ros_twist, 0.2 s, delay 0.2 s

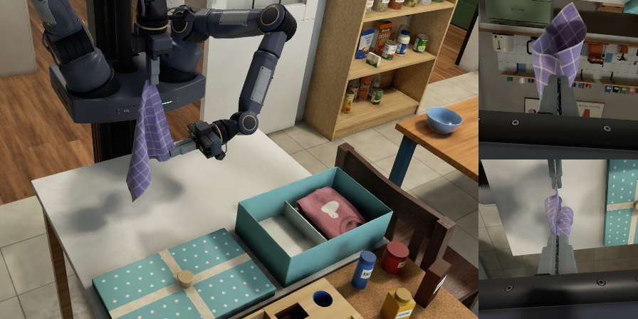R 493 -130 399, 0 0 -100, 100 0 0, 2. L 494 -73 174, 0 -99 -15, 100 0 0, 2. Base. Camera 1465 -562 945, -66 48 -58, 53 84 10

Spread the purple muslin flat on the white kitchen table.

right_twist: {linear: {x: 0.022, y: 0.000, z: 0.002}, angular: {x: 0.10, y: -0.01, z: -0.01}}
right_gripper: {position: 0.003}
left_twist: {linear: {x: 0.024, y: 0.062, z: 0.031}, angular: {x: 0.31, y: 0.01, z: 0.01}}
left_gripper: {position: 0.002}
cmd_vel: {linear: {x: 0.000, y: 0.000}, angular: {z: 0.00}}
